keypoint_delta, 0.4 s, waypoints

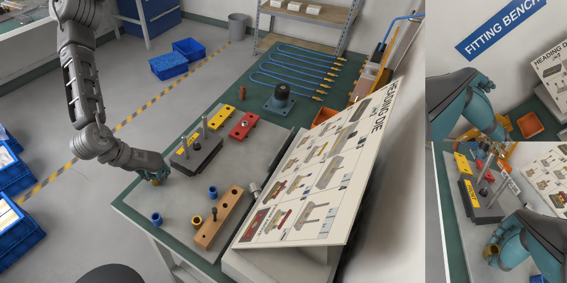R -192 612 423, -1 100 0, 98 1 19, 19, tips 16 30 124, 24 64 125, 6 64 125, -10 40 61. L 320 161 683, 0 100 0, -83 0 56, 96, tips 15 12 123, 21 -106 124, 4 -106 125, -13 -107 122. Camera 658, -2 74 67, 100 3 0

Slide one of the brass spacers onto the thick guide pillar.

R508463507516500503486499497t500511497i499493499m500494498r500501496 L500500500
